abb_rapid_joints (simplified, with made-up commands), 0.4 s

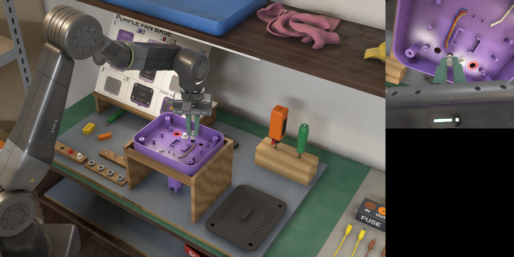R joints 44 44 70 0 66 -39, 427 -444 995, 0 0 -100, 8 100 0, 10. Torso joints 482. Camera -757 -458 1908, 79 1 -61, 1 -100 -1
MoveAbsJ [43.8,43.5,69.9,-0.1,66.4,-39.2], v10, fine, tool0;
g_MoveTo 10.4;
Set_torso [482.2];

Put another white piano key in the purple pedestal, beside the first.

MoveAbsJ [43.8,43.6,70.2,-0.1,66.0,-39.1], v10, fine, tool0;
g_MoveTo 0.4;
